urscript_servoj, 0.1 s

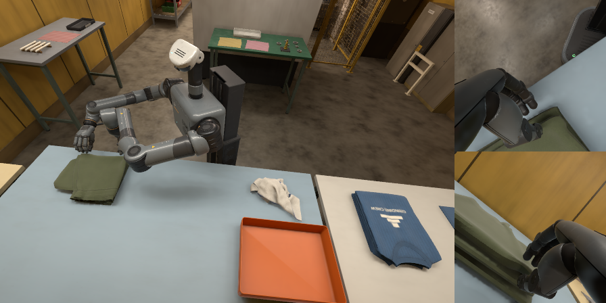R joints 12 57 -10 92 123 -52 -71, 592 -267 66, 32 51 -80, 41 69 60, 23, tips 17 27 124, 25 67 125, 6 66 125, -14 67 121. L joints 81 6 -76 86 78 -88 -26, 427 -163 72, 32 52 -79, 41 68 61, 23, tips 16 -27 123, 25 -67 124, 6 -66 125, -14 -67 121. Torso joints 608. Base. Camera 379 755 959, -39 -55 -74, -86 51 8
servoj([0.2171, 0.9946, -0.1671, 1.6076, 2.1511, -0.9006, -1.2349]) # right
rq_move(193) # right
set_thumb([0.017, 0.027, 0.124]) # right
set_index([0.025, 0.067, 0.125]) # right
set_middle([0.006, 0.066, 0.125]) # right
set_ring([-0.014, 0.067, 0.121]) # right
servoj([1.4209, 0.0971, -1.3327, 1.5081, 1.3661, -1.5385, -0.4493]) # left
rq_move(193) # left
set_thumb([0.016, -0.027, 0.123]) # left
set_index([0.025, -0.067, 0.124]) # left
set_middle([0.006, -0.066, 0.125]) # left
set_ring([-0.014, -0.067, 0.121]) # left
set_torso([0.608])
set_base([0.000, 0.000, 0.0000])

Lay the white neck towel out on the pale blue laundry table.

servoj([0.2211, 1.0514, -0.1706, 1.6539, 2.1309, -0.8923, -1.1614]) # right
set_index([0.025, 0.067, 0.124]) # right
set_ring([-0.015, 0.067, 0.121]) # right
servoj([1.4214, 0.1122, -1.2907, 1.5317, 1.3887, -1.5430, -0.4490]) # left
set_thumb([0.016, -0.026, 0.123]) # left
set_index([0.025, -0.066, 0.124]) # left
set_base([0.000, 0.000, -0.0001])
